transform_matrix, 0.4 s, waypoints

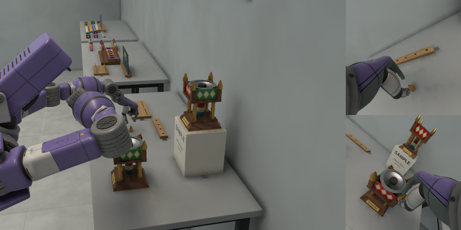R 456 38 197, 3 -1 -100, 100 -5 3, 5, tips 15 34 124, 16 63 125, 7 45 63, -10 42 56. L 668 506 63, 0 0 -100, -98 -22 0, 17, tips 15 -25 124, 15 -69 125, 7 -44 74, -10 -40 66. Base. Camera 159 -1123 833, 38 83 -40, 91 -41 2
right matrix: 0.051 0.998 0.031 0.456 0.999 -0.051 -0.009 0.038 -0.007 0.031 -0.999 0.197; gripper: 0.005; thumb: 0.015 0.034 0.124; index: 0.016 0.063 0.125; middle: 0.007 0.045 0.063; ring: -0.010 0.042 0.056
left matrix: 0.215 -0.977 -0.001 0.668 -0.977 -0.215 0.000 0.506 0.000 0.001 -1.000 0.063; gripper: 0.017; thumb: 0.015 -0.025 0.124; index: 0.015 -0.069 0.125; middle: 0.007 -0.044 0.074; ring: -0.010 -0.040 0.066
base: 0.000 0.000 0.000

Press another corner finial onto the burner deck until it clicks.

right matrix: 0.052 0.998 0.022 0.456 0.999 -0.052 -0.005 0.039 -0.004 0.022 -1.000 0.190; gripper: 0.000; thumb: 0.017 0.051 0.117; index: 0.018 0.047 0.119
left matrix: 0.215 -0.977 -0.001 0.667 -0.977 -0.215 0.000 0.505 0.000 0.001 -1.000 0.064; index: 0.015 -0.068 0.125; middle: 0.006 -0.044 0.074; ring: -0.010 -0.040 0.065
